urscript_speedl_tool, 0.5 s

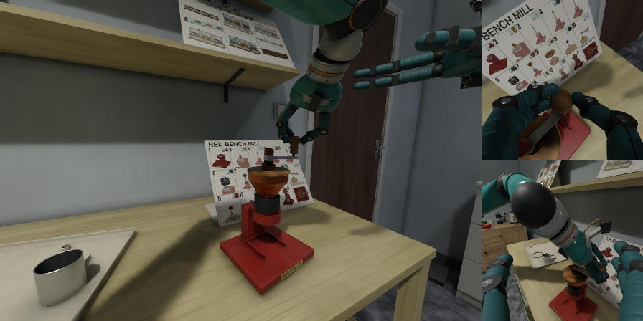R 228 -112 268, -98 7 20, 19 -6 98, 126, tips 0 -75 146, 12 74 147, -12 74 147. L 136 -4 400, -5 71 70, 95 25 -19, 19, tips 0 19 145, 12 -13 144, -12 -21 147. Base. Camera 273, 0 14 99, 100 0 0

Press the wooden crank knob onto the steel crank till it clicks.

speedl(in_tool([0.000, 0.000, 0.000, 0.00, 0.00, 0.00]), a=5) # right
rq_move(0) # right
set_thumb([0.000, 0.000, 0.000]) # right
set_index([0.000, 0.000, 0.000]) # right
set_middle([0.000, 0.000, 0.000]) # right
speedl(in_tool([-0.008, 0.003, 0.008, 0.00, 0.00, 0.00]), a=5) # left
rq_move(247) # left
set_thumb([0.000, 0.000, 0.000]) # left
set_index([0.000, 0.000, 0.000]) # left
set_middle([0.000, 0.000, 0.000]) # left
set_base([0.000, 0.000, 0.000])
